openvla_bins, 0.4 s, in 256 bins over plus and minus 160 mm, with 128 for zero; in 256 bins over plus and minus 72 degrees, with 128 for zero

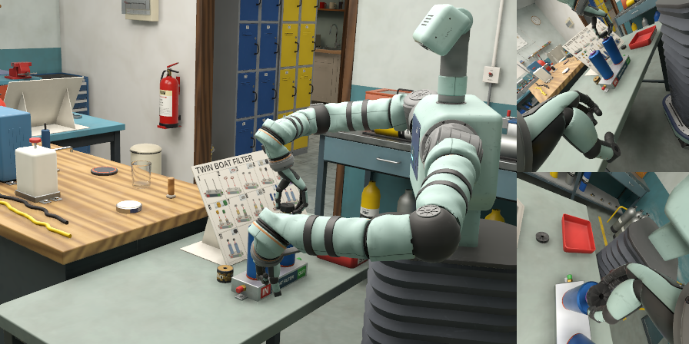R 75 94 1680, -30 92 25, 95 29 9, 32, tips 12 18 104, 18 62 105, 4 62 105. L 25 245 1309, 13 94 33, 36 27 -89, 21, tips 14 -16 90, 14 -63 92, 5 -36 62. Base. Camera 722, 4 -97 -26

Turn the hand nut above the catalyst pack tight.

128 128 128 124 211 151 50 128 130 127 128 125 127 128 125 128 128 128 128 128 128 128 67 128 128 128 128 128 128 128 128 128 128 128 128
